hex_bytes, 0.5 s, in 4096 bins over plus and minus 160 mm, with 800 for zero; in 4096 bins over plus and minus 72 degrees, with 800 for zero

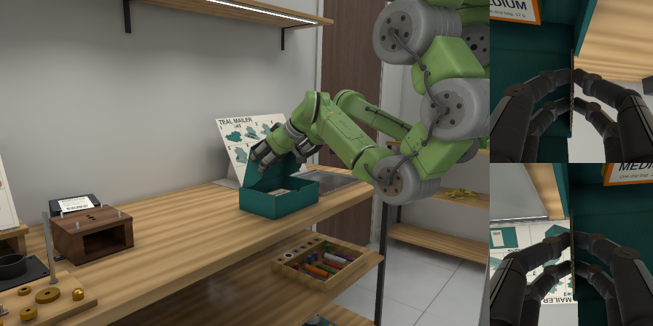R 181 218 1191, -51 69 52, -73 -2 -68, 0, tips 18 -5 145, 18 7 146, -18 7 146, -18 -5 146. L 42 219 1042, -56 69 47, -62 2 -78, 0, tips 18 7 146, 18 -5 146, -18 -5 146, -18 7 146. Base. Camera 377, 0 20 98, 100 1 0

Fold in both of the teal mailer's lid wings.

9C87C47EF7C95E37CBFF77FE663910800A299A7800A3B9AE8005CF9B59C18367F88365EA836FFF800800800800800800800800800800800800800800800
